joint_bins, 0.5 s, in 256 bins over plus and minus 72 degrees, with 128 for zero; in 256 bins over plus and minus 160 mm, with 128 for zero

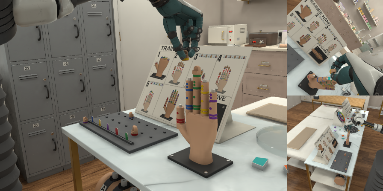R joints 9 54 103 43 -68 3, 485 -494 269, 5 -19 -98, 100 9 3, 8, tips 14 35 124, 24 60 125, 6 57 125, -10 43 56, -22 41 51. Torso joints 453. Base. Camera 0 -958 331, 59 77 -24, 79 -61 -5

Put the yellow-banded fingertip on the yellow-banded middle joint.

131 125 115 108 126 152 0 128 130 127 128 127 128 128 127 127 128 128 128 128 128 128 128 128 128 128
